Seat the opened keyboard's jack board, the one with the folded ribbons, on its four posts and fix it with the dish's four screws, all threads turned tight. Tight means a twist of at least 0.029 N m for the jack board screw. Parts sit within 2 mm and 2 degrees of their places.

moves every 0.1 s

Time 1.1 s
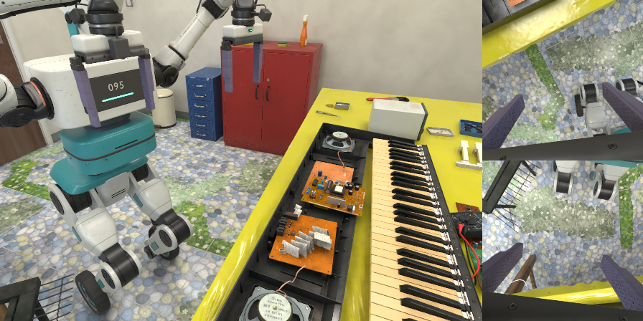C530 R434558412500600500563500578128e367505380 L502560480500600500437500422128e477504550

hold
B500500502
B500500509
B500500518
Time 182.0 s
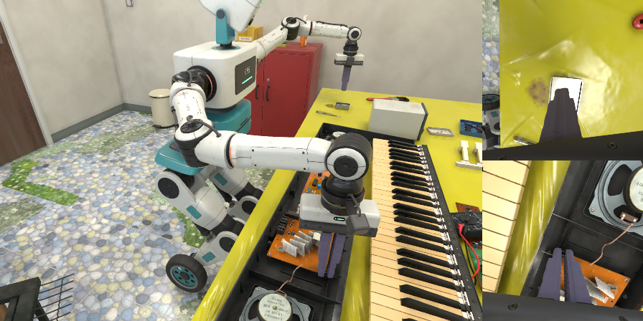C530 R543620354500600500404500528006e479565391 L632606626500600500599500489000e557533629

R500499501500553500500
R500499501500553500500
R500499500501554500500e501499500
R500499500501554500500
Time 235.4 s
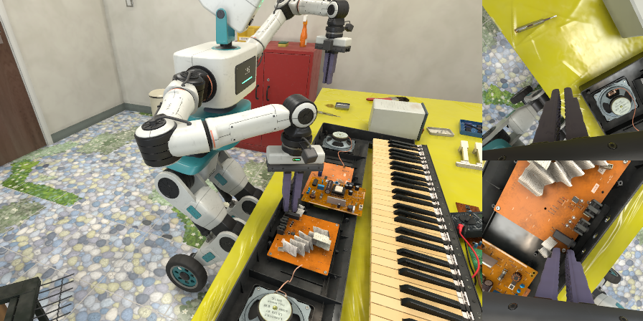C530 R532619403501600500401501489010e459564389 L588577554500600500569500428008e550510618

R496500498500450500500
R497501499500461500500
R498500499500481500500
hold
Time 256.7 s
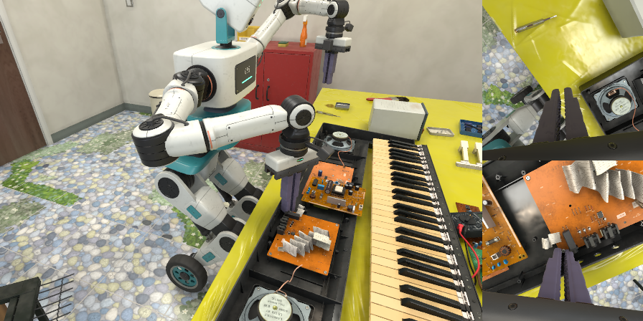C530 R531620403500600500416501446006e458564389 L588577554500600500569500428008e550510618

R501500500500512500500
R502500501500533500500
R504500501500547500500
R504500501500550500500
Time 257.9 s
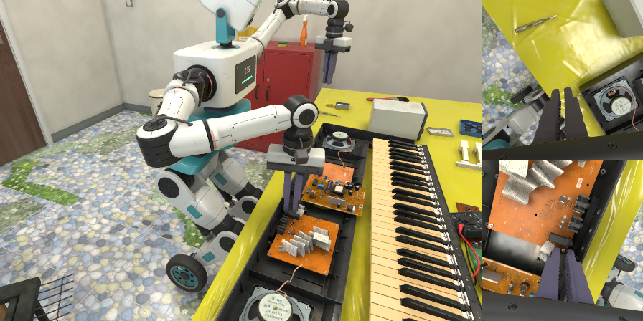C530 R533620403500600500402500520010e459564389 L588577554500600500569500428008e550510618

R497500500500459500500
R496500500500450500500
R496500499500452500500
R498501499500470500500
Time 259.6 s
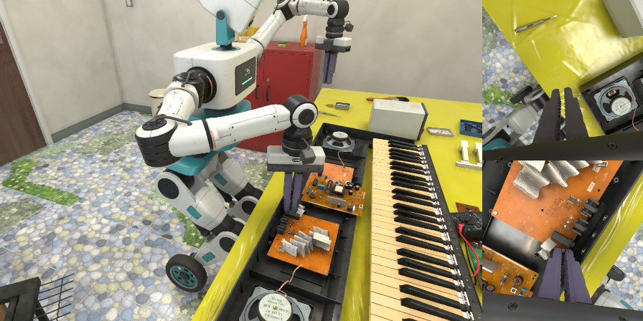C530 R532620403500600500400500505006e459564389 L588577554500600500569500428008e550511618

hold
hold
hold
R500500500500500500504
hold
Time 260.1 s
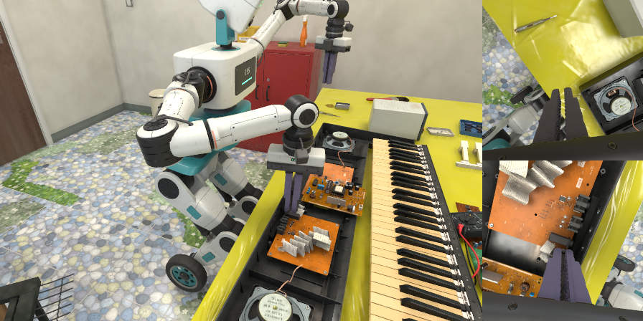C530 R533620403500600500402500522006e460564389 L588577554500600500569500428008e550511618

R499500500500488499500
R497500500500467499500
R496500500500454500500
R496500499500450500500
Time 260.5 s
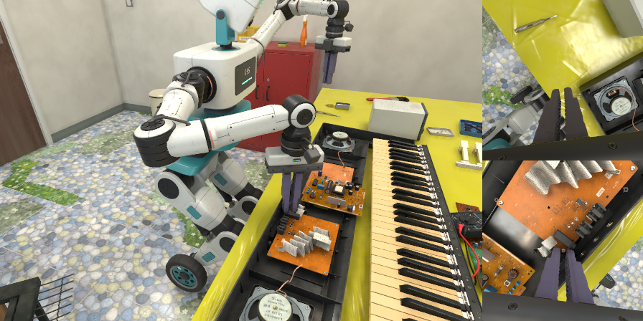C530 R532620403501600500402501480010e458564389 L588577554500600500569500428008e550511618

R497500499500460500500
R498500500500481500500
hold
hold
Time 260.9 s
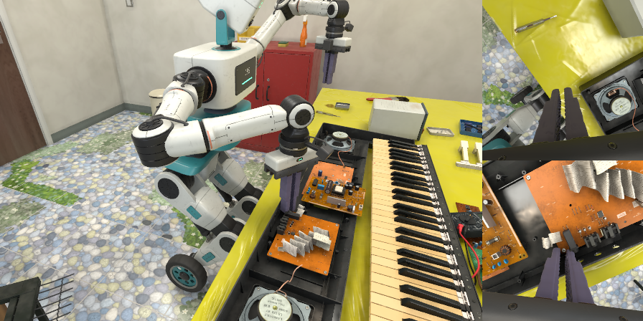C530 R531620403501600500416501446010e457564389 L588577554500600500569500428008e550511618

R500500499500500500496
hold
R500500500
hold
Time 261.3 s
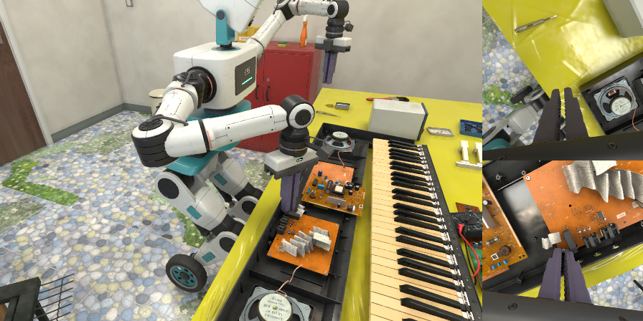C530 R531620403501600500416501446006e457564389 L588577554500600500569500428008e550511618

R500500500500504500500
R501500501500522500500
R503500501500541501500e505499500
R504501501501549501500
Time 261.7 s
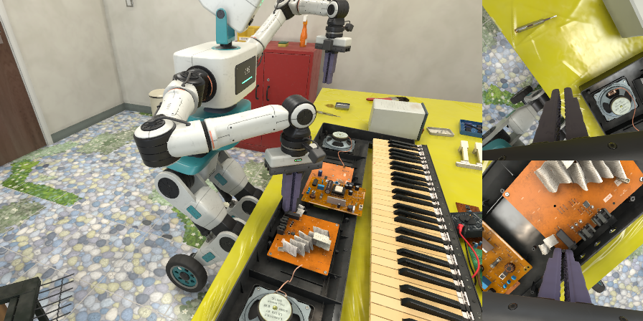C530 R532620403500600500401500486006e458564389 L588577554500600500569500428008e550510618

R504501500500548500500
R503501500500530500500
R501500500500510500500
hold
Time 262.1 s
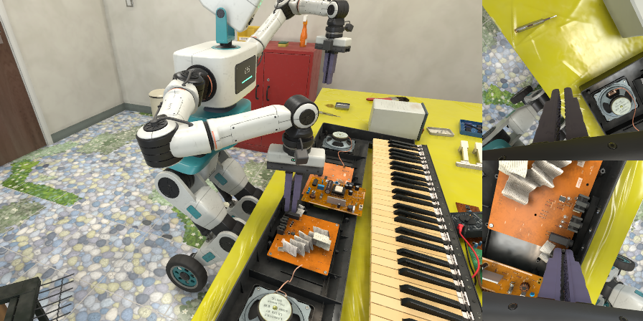C530 R533620403500600500403500522006e460564389 L588577554500600500569500428008e550510618

hold
R500500500500500500510
R500500500500500500504
R500500500500496500500
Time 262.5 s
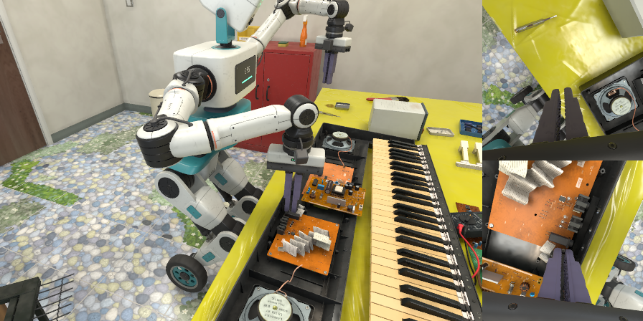C530 R533620403500600500402500521009e460564389 L588577554500600500569500428008e550510618

R498500500500478500500
R498500500500459499500
R496501499500450500500
R496500499500452500500
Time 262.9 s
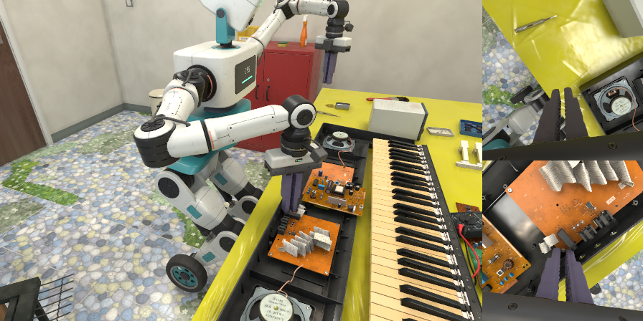C530 R532620403501600500404501470009e458564389 L588577554500600500569500428008e550510618

R497500499500470500500
hold
hold
hold
R499500499500500500497
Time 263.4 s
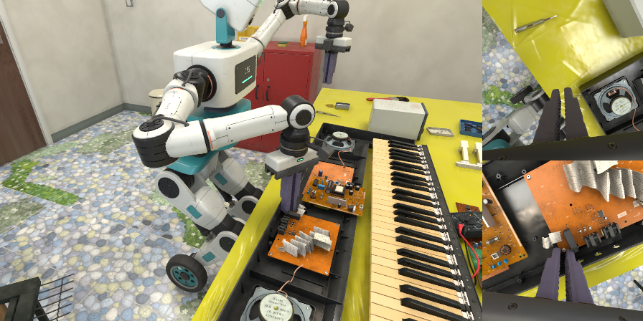C530 R531620403501600500416501446009e458564389 L588577554500600500569500428008e550510618

hold
hold
hold
hold
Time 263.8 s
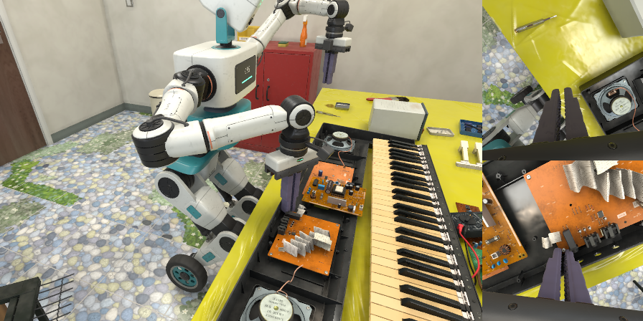C530 R531620403501600500416501446006e457564389 L588577554500600500569500428008e550510618

hold
R500500500500513500500e502498500
R502500500500533501500
R503500500500547501500
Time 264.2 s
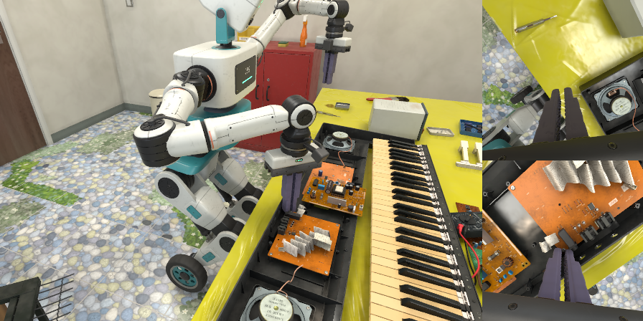C530 R532620403500600501403501475006e458564389 L588577554500600500569500428008e550510618

R503500500500552500500
R503500499500541500500
R501500499500519501500
hold
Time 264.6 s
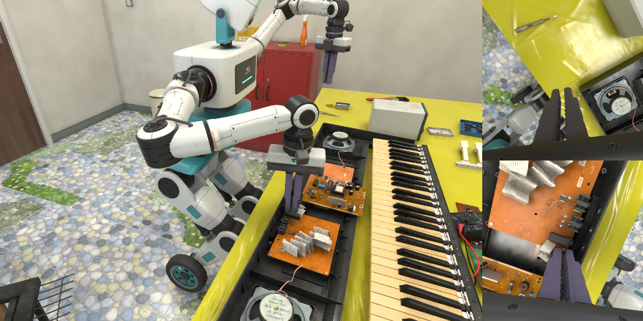C530 R533620403500600501402500521006e460564389 L588577554500600500569500428008e550510618

R499500499499501500500
hold
hold
R499500499500500500504
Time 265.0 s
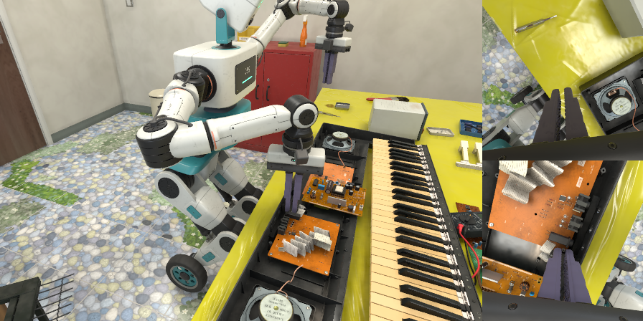C530 R533620403501600500402501522006e459564389 L588577554500600500569500428008e550510618

hold
R498500499500489501500
R496500499499468501500e497496499
R496500500499453500500
